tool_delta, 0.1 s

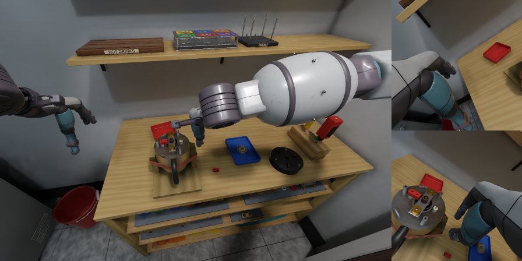R 8 401 403, -1 100 5, -17 -5 98, 13, tips 22 35 153, 23 81 155, 9 55 93. L -376 343 368, 0 100 0, 18 0 -98, 119, tips 22 14 152, 30 -130 154, 6 -130 154. Base. Head -10 42. Camera 619, 0 67 74, 100 0 0

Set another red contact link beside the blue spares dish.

R559513483500500500501t500499501i500500500m500500499 L499500500500500500500 B500500500 E499500
